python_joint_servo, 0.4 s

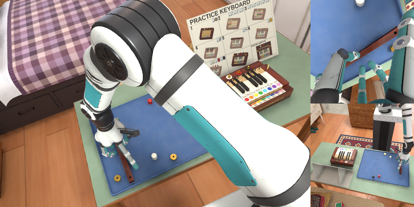R joints -29 50 97 0 33 -63, 540 264 60, 0 0 -100, -2 100 0, 30, tips 0 -23 147, 113 -37 129, 14 19 147, -14 18 147, -112 -37 129. Torso joints 765. Base. Camera 46 195 826, 63 -14 -77, -36 -92 -13
arm.servo_j([-0.501, 0.875, 1.695, 0.004, 0.573, -1.097])
arm.gripper.move(0.030)
arm.move_thumb(0.000, -0.023, 0.147)
arm.move_index(0.113, -0.037, 0.129)
arm.move_middle(0.014, 0.019, 0.147)
arm.move_ring(-0.014, 0.018, 0.147)
arm.move_little(-0.112, -0.037, 0.129)
torso.move(0.765)
base.move(0.000, 0.000, 0.000)

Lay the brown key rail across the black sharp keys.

arm.servo_j([-0.500, 0.933, 1.670, 0.004, 0.539, -1.098])
arm.gripper.move(0.031)
arm.move_middle(0.014, 0.020, 0.147)
arm.move_little(-0.113, -0.036, 0.129)
